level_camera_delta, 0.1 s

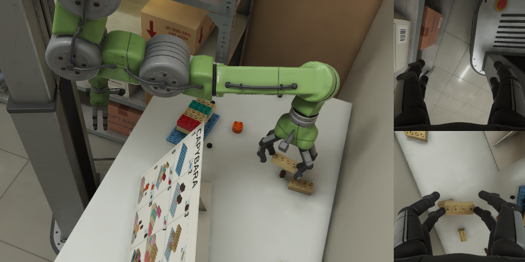R 265 867 587, -7 99 -12, -85 1 53, 73, tips 18 -45 147, 18 45 146, -18 37 147, -18 -37 147. L -289 1291 1083, -9 99 12, 8 13 -99, 126, tips 18 74 147, 18 -74 147, -18 -74 147, -18 74 147. Base. Camera 1815, 5 79 61, 100 -6 0

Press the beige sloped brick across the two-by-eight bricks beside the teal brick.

R470503541500499501501t500500500i500500500m500485498r500515498 L500500500 B500500500
